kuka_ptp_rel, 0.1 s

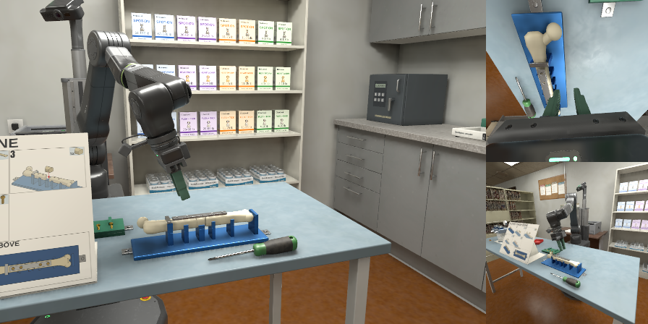R joints -21 46 55 17 74 -75, 656 231 960, 0 31 -95, -100 -3 -1, 26. Torso joints 392. Base. Camera 1522 51 1227, -91 35 -21, 36 93 1

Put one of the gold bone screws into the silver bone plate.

PTP_REL {A1 0.41, A2 -2.30, A3 3.76, A4 -1.41, A5 -0.60, A6 -1.27}
GRIP(23.3)
